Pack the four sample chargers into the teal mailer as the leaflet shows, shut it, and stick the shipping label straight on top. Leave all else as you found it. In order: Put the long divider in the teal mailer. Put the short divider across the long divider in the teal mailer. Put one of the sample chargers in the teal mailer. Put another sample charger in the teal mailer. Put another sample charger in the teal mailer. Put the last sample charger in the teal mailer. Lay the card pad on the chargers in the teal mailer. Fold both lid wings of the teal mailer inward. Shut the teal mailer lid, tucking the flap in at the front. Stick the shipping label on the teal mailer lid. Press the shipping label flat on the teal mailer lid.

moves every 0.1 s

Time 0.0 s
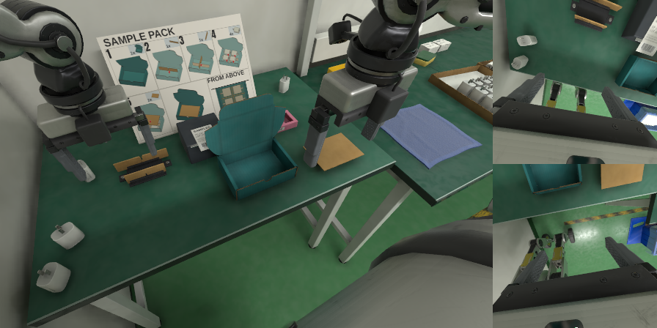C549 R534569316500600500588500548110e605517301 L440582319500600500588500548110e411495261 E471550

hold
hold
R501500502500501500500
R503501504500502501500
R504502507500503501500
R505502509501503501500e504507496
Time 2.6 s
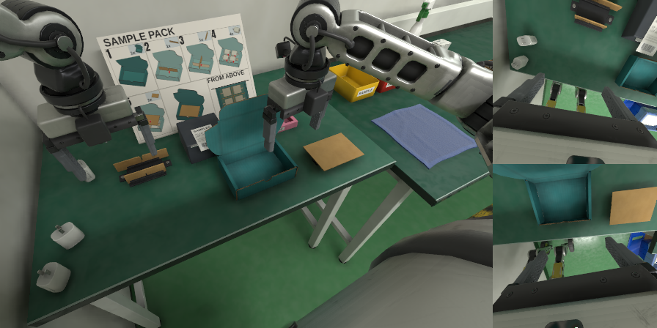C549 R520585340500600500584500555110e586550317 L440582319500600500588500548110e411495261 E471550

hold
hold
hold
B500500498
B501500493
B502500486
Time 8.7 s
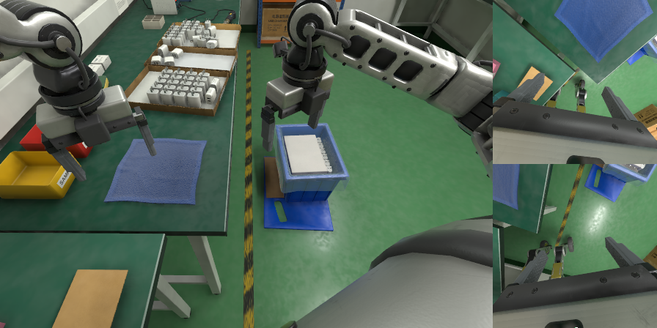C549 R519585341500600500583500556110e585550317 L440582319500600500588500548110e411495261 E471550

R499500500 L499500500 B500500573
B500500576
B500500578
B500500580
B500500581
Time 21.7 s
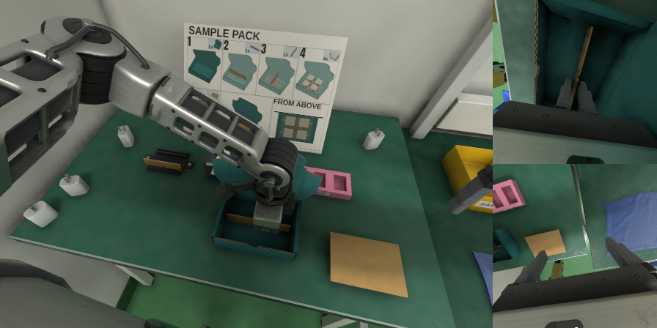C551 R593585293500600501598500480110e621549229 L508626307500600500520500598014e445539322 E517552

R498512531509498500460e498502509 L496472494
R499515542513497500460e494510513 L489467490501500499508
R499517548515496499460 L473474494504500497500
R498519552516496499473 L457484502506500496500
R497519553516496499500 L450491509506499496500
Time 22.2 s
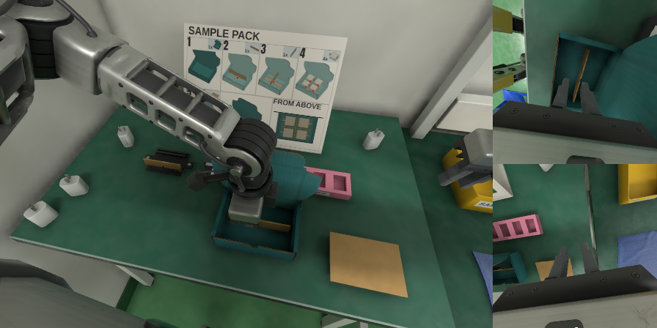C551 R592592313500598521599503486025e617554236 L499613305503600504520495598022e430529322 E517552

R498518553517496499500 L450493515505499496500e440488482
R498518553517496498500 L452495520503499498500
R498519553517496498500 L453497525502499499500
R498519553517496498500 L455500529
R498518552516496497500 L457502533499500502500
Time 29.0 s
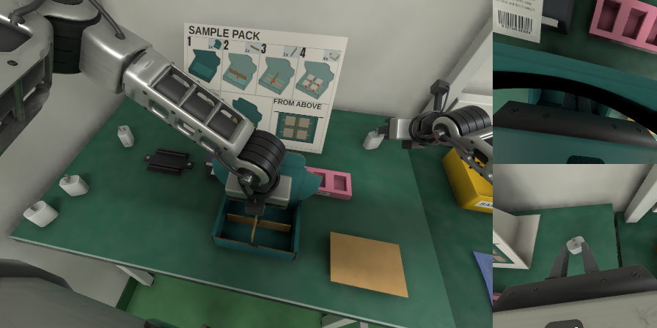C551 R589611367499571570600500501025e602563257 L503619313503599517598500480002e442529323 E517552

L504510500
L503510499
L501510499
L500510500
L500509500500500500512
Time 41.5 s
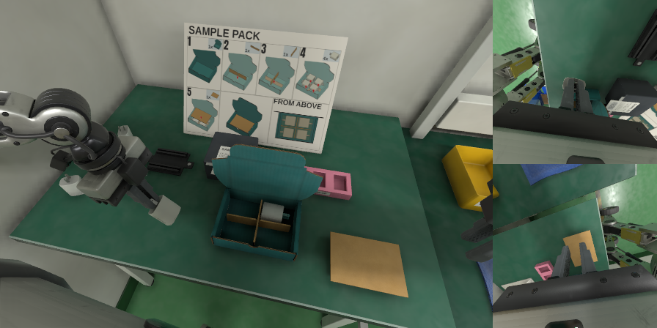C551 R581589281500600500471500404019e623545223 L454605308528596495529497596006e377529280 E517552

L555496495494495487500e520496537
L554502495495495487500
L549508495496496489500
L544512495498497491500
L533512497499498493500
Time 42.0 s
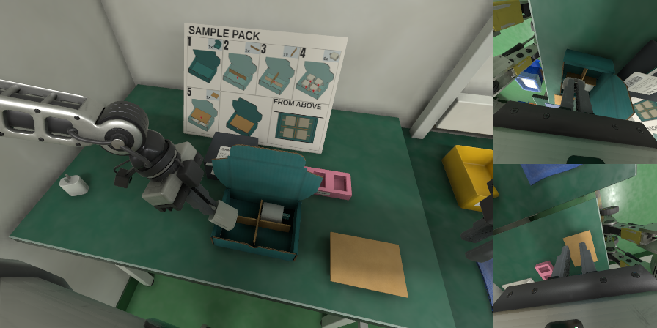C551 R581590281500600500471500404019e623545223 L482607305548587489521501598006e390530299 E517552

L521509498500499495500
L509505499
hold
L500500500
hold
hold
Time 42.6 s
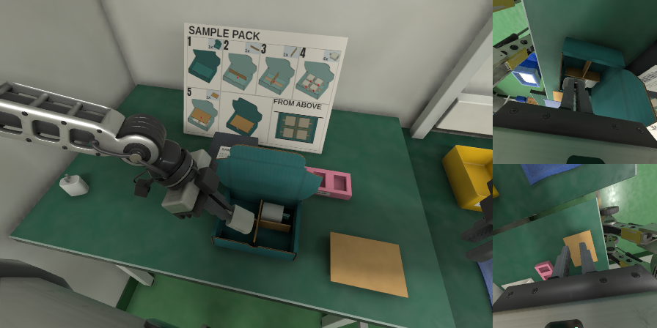C551 R581590281500600500471500404019e623545223 L487609305552585490520500598006e394532303 E517552

L500509500
L500518500
L500525500e510508507
L500528501500500502500
L500521501501500507500
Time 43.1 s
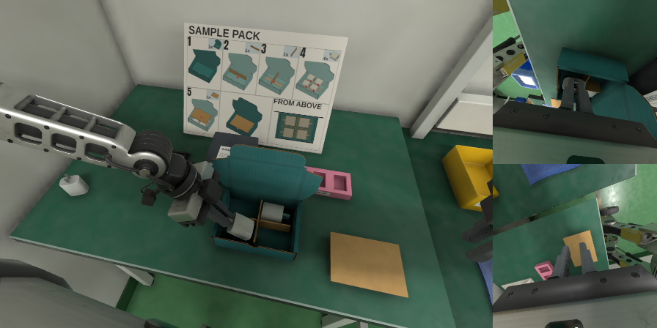C551 R581589281500600500471500404019e623545223 L488619305551585489520500598006e398536306 E517552

L499511500503500512500
L499506500504500514500
L498506500503500514507
L498507501503500515500
L498508501503500515500
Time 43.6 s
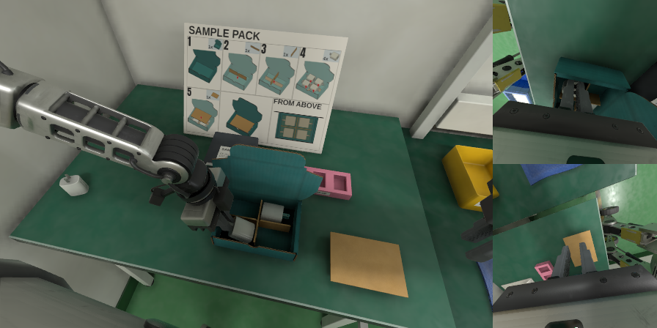C551 R581589281500600500471500404019e623545223 L487623305529595494520500598006e408537312 E517552

L498507501503500514500
L498507500503500512500
L499508500502500510500
L499508500502500508500
L499508500501500507500
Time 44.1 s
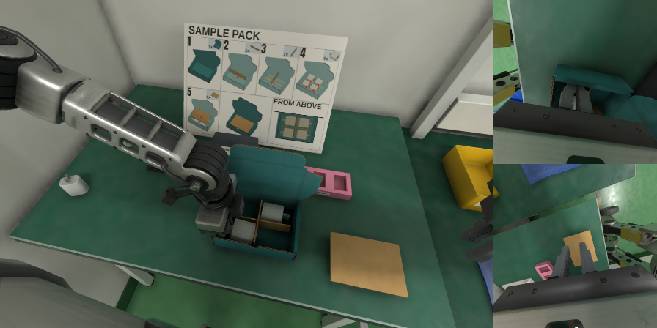C551 R581589281500600500471500404019e623545223 L486627305509600499520500598006e419538318 E517552

L499508500501500506510
L500505500501500503507
hold
hold
hold
hold
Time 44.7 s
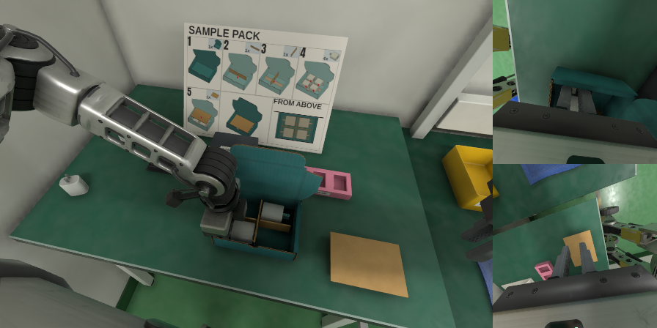C551 R581589281500600500471500404019e623545223 L486629305504600500520500598013e423539319 E517552

L500491500e500492501
R500500501 L499482500e497486501
L495472501500498500500
L489467502501495501500
L474474505503487501500
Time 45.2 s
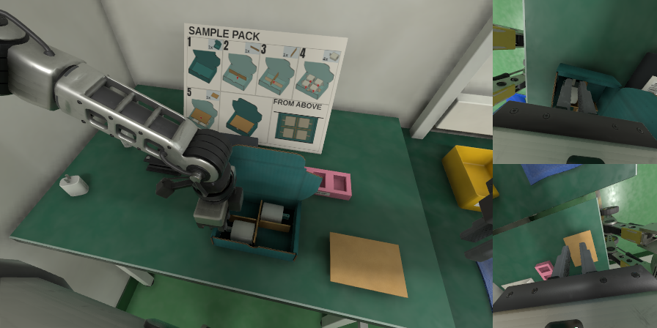C551 R581590281500600500471500404019e623545223 L484618305503600501516499599013e418532318 E517552

L458485510505478501509
L449494514505473501500
L448499516505471500500e452496467
L449502516506470500500
L449503516507469499500
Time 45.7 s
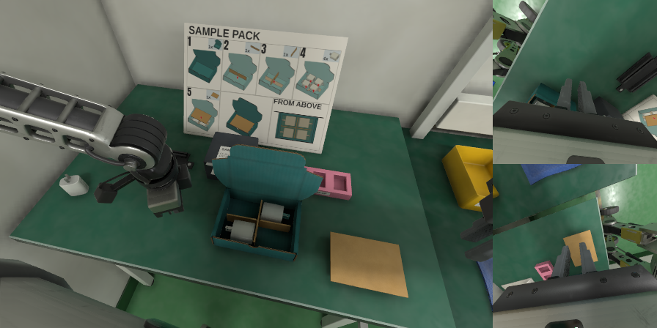C551 R581590281500600500471500404019e623545224 L458614313500599511467489594018e393529302 E517552

L448502516508468498500
L448501515509468498500
L448500514510469497500
L448498512512469496500
L449496510513469494500
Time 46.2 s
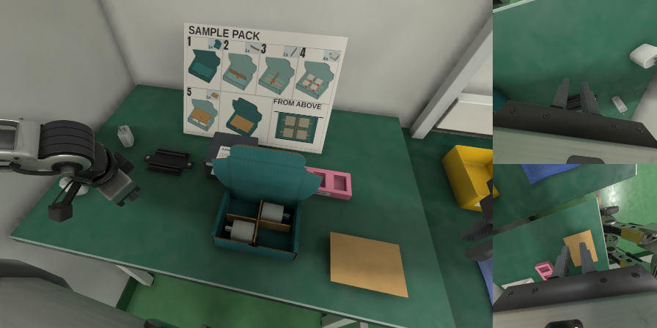C551 R581589281500600500471500404019e623545224 L432615320495597525422480560022e375530275 E517552

L450494509514470493500
L450493508515471492500
L450492507516472491500
L452493507515473489500
L456495508514476489500e501505460
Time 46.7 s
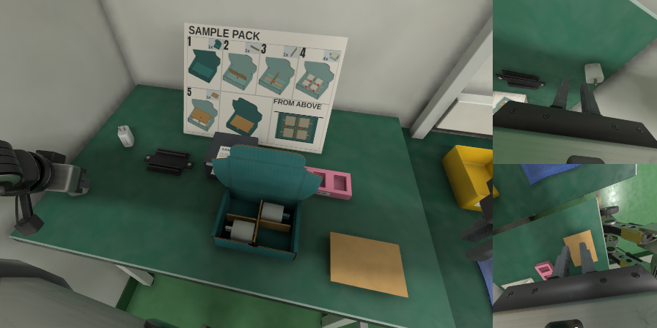C551 R581589281500600500471500404019e623545224 L404611324489588547401486503022e370528247 E517552

L466497507510483491500e502507472
L477499505506489494500
L489500503503494497500
L497500501
hold
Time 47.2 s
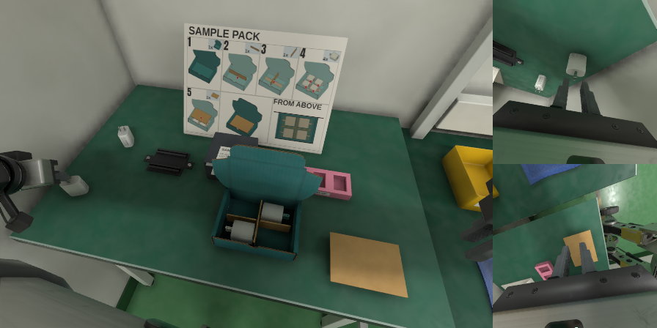C551 R581590281500600500471500404019e623545224 L390610327487582556403500477022e371531239 E517552

hold
hold
L500504503500501500500
L499510507
L498515511
L498516512
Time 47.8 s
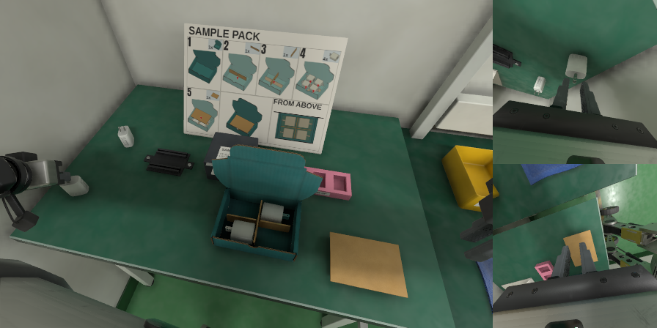C551 R581590281500600500471500404019e623545224 L389614330488582556402500478022e370532243 E517552

L498514510
L498510506
L499505503
hold
hold
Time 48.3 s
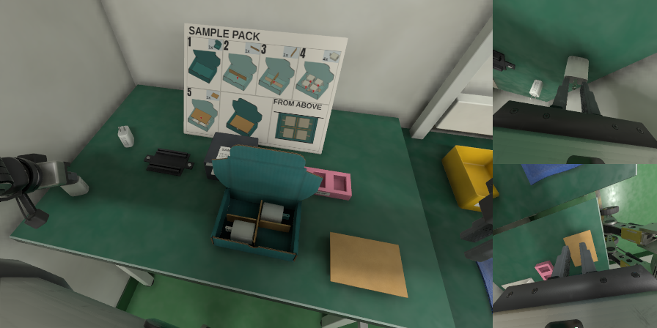C551 R581590281500600500471500404019e623545224 L389619333488582556402500478022e370533248 E517552

L501499500500500500497
hold
L500500500500500500497
hold
L500500500500500500497
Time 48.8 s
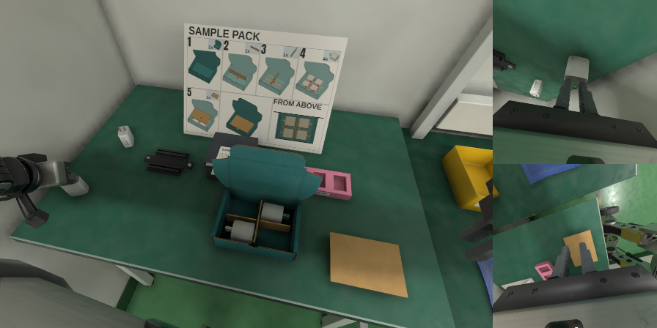C551 R581590281500600500471500404019e623545224 L389619333488582556402500478016e370533248 E517552

L500500500
L500500500500500500497
hold
L500500500500500500497
hold
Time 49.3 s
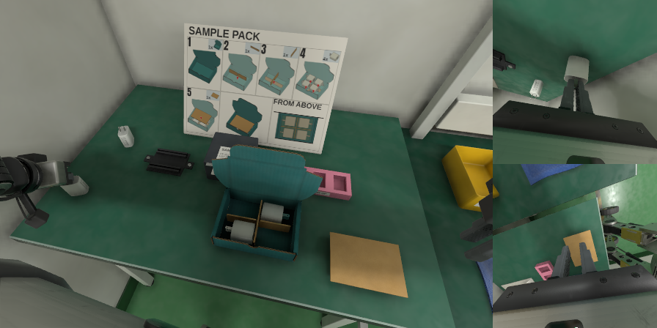C551 R581590281500600500471500404019e623545224 L389619333488582556402500478006e370533248 E517552

L500500500500500500497
hold
hold
L500500500500500500507
hold
hold
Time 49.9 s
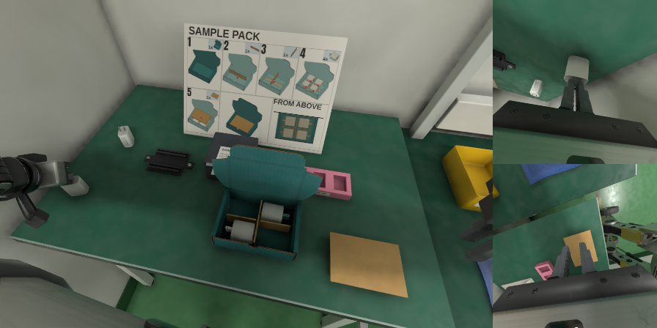C551 R581590281500600500471500404019e623545224 L389619333488582556402500478006e370533248 E517552

hold
hold
L501491500
L504483500499501502500
L518484497494506509500
L533488495489512517500
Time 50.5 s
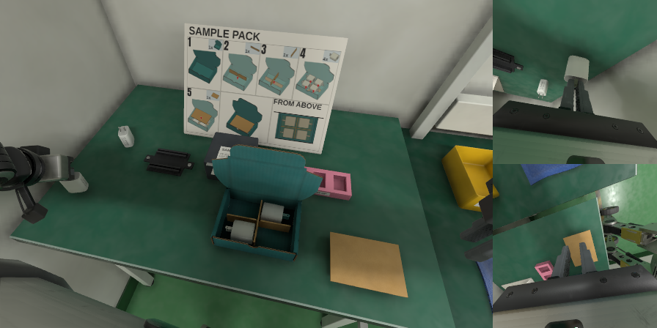C551 R581590281500600500471500404019e623545224 L394613332483584552402490485006e370531249 E517552

L544494493485517522500
L549499488483519524500
L550502483482520522500
L549503480482521520500
L549502478482521518500
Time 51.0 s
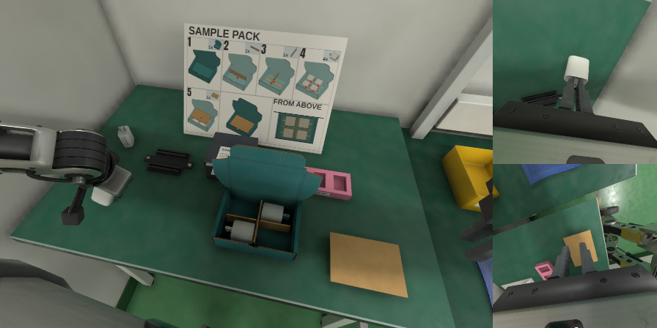C551 R581590281500600500471500404019e623545224 L421613324464587534417453531006e379531282 E517552

L549501477483521516500
L550500477484522513500
L550498478484522511500
L551495478485521510500e558505543
L551493479486520508500e562499537
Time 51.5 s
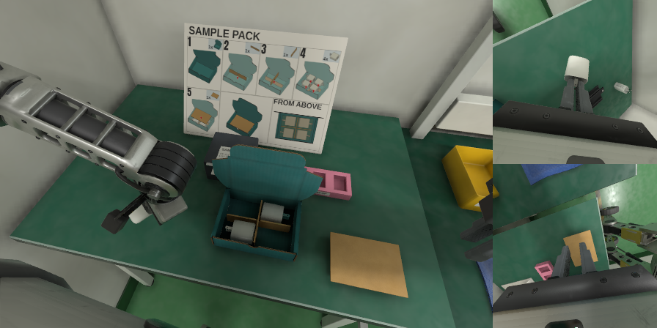C551 R581590281500600500471500404019e623545224 L449611311456586525451453573006e406534312 E517552

L552491482487520506500
L552491484488520505500
L553490485488519504500
L554490486488518503500e556496509
L554492489489517502500e555493504
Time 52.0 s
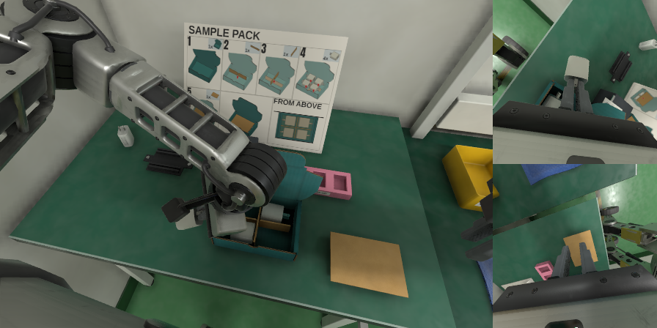C551 R581589281500600500471500404019e623545224 L478606303456587521485470594006e439534322 E517552

L554494491489517501500
L555498492488516500500
L555502494488515499500
L553506495488513499500
L548510496489511498500
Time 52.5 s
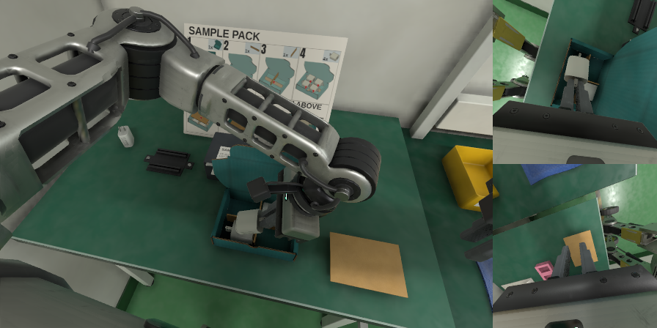C551 R581590281500600500471500404019e623545224 L508607299461591512513493599006e464536320 E517552

L536510498491509498500
L523508499494506498500
R500500500 L511504500497502499500
hold
hold
hold
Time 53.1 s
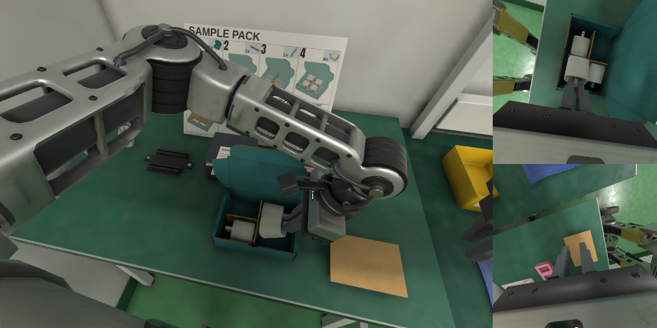C551 R581590281500600500471500404019e623545223 L517609299463593507520500598006e471539317 E517552

hold
L500508500
L500516500
L500523500
L500527501500500499500
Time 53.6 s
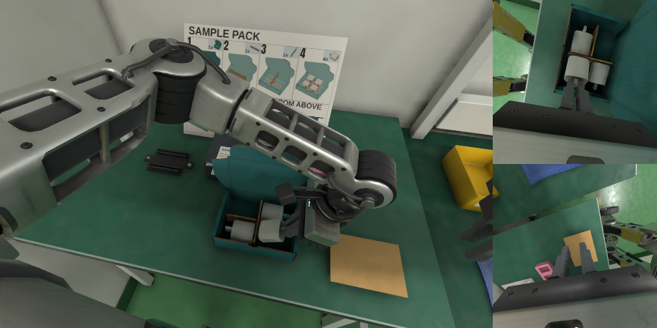C551 R581590281500600500471500404019e623545223 L517617299463593507519500598006e472542316 E517552

L501524500499500495500
L502518500499500491500
L501512499498500489500
L501509499497500487507
L501508500497500488500
